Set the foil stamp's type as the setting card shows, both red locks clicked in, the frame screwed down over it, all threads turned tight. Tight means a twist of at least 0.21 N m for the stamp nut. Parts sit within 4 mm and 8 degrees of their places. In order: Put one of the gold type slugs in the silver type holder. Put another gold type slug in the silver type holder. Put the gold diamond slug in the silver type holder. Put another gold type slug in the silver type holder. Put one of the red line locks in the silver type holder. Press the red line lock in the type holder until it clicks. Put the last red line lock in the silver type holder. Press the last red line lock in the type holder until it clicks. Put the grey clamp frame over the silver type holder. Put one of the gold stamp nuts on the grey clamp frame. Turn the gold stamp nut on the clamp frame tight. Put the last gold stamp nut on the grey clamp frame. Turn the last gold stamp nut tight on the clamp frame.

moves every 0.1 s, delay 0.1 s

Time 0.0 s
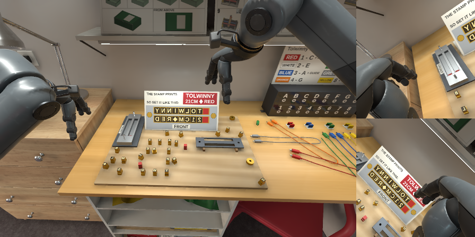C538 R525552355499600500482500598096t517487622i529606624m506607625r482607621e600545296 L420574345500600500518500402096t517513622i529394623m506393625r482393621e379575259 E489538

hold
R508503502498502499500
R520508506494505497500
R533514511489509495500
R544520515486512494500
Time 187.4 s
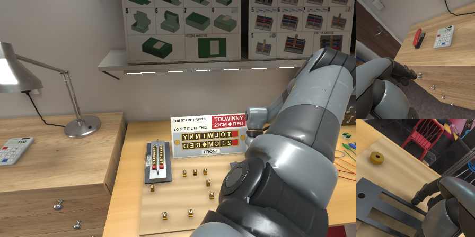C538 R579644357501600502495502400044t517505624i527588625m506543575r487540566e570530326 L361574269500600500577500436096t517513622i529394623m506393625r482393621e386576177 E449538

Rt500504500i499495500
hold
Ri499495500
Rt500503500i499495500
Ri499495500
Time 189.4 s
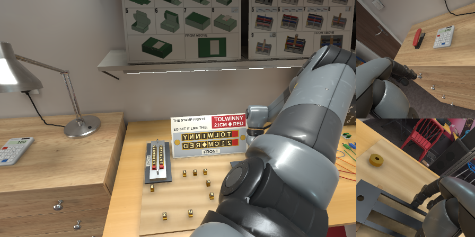C538 R579642357501600502495502400034t515511624i526578625m506544565r487541558e571528325 L361574269500600500577500436096t517513622i529394623m506393625r482393621e386575177 E449538

R496468497500507500500e506484485
R488466492499512500500
R475464485500516500500
R464468479500518500500
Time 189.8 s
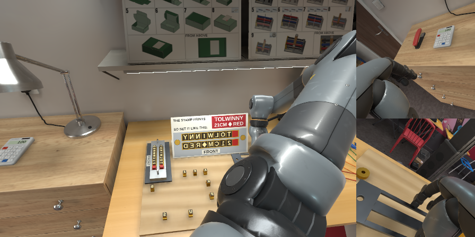C538 R576629355501600502484502401034t515511624i526578625m506545563r487542557e573520318 L361574269500600500577500436096t517513622i529394623m506393625r482393621e386575177 E449538

R457476474499519501500
R453486472499519501500
R451492472500519501500
R450496474500519501500
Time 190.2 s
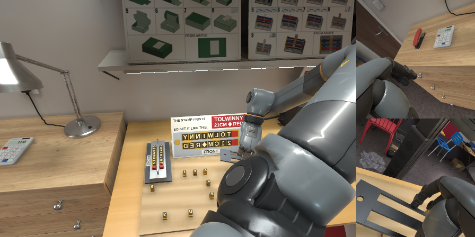C538 R559619345501600502458502409034t515511624i526578625m506545563r487542557e574510308 L361574269500600500577500436096t517513622i529394623m506393625r482393621e386575177 E449538

R449498476499519501500e502494487
R447499480499519501500t504519498r500501499e503498492
R445499487500519501500
R444499496500518500500
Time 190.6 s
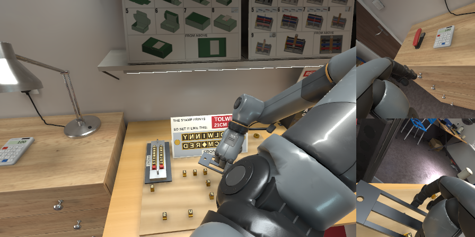C538 R536618336501600502434502425034t515511624i526578625m506545563r487542557e574507302 L361574269500600500577500436096t517513622i529394623m506393625r482393621e386576177 E449538

R444499504500518500500
R445500514500519501500
R448500522500519501500
R452499529500519501500
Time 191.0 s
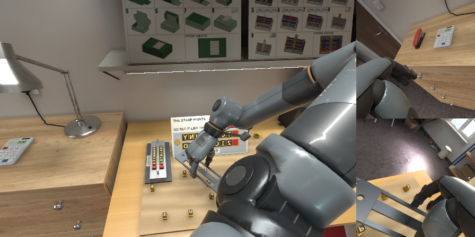C538 R512618337502600502415502447034t516510624i526578625m506545563r486543556e573510307 L361574269500600500577500436096t517513622i529394623m506393625r482393621e386576177 E449538

R455499535501519501500
R457501538501519501500
R458503539501519501500
R459507539501519501500
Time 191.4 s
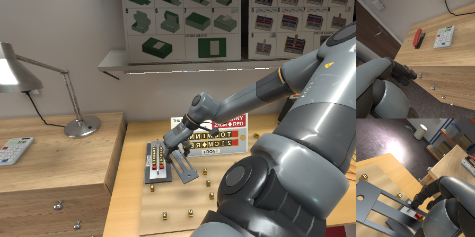C538 R493619352501600501404502472034t516510624i526578625m506545563r486543556e570518319 L361574269500600500577500436096t517513622i529394623m506393625r482393621e386576177 E449538

R460512539500519501500
R467517532500517501500
R478521520501513501500
R489520509501509501500
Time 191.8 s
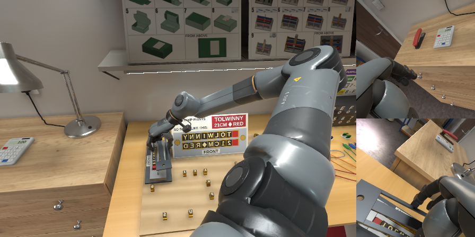C538 R477624367501600500400501499034t516510624i526578625m506545563r486543556e566532331 L361574269500600500577500436096t517513622i529394623m506393625r482393621e386576177 E449538

R496516503
R499510500501501500500
R500504500
hold
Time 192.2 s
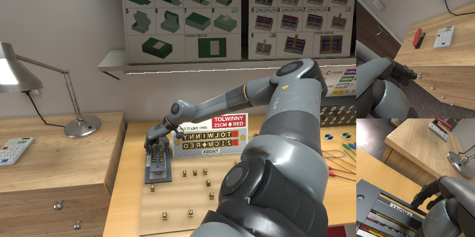C538 R474632370500600501400500507034t516510624i526578625m506545563r486543556e564539334 L361574269500600500577500436096t517513622i529394623m506393625r482393621e386576177 E449538

hold
hold
R499498498500499500500
hold
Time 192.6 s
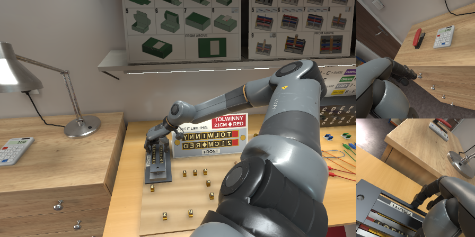C538 R474632370500600501400500507034t516510624i526578625m506545563r486543556e564539334 L361574269500600500577500436096t517513622i529394623m506393625r482393621e386576177 E449538

R499502499500499500500
R499505500
R500505500
R500502500
